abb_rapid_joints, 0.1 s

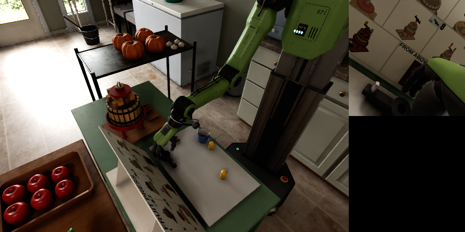R joints 21 6 73 -57 9, 607 -224 54, 0 -1 -100, 99 -17 0, 52, tips 15 13 124, 24 80 125, 6 81 125, -10 40 66. Torso joints 782. Base. Camera 953 197 771, -50 -53 -68, -71 70 -2
MoveAbsJ [20.7,6.4,73.0,-57.0,9.4], vmax, fine, tool0;
g_MoveTo 52.3;
Set_thumb [15.2,13.1,124.3];
Set_index [23.6,80.1,125.3];
Set_middle [6.2,80.6,125.2];
Set_ring [-9.8,40.3,66.3];
Set_torso [781.6];
Set_base [0.0,0.0,0.0];

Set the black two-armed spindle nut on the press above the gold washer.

MoveAbsJ [20.8,6.3,69.9,-54.0,9.3], vmax, fine, tool0;
g_MoveTo 52.4;
Set_thumb [15.4,12.8,124.3];
Set_index [23.6,80.3,125.3];
Set_middle [6.2,80.5,125.2];
Set_ring [-9.9,40.7,66.0];
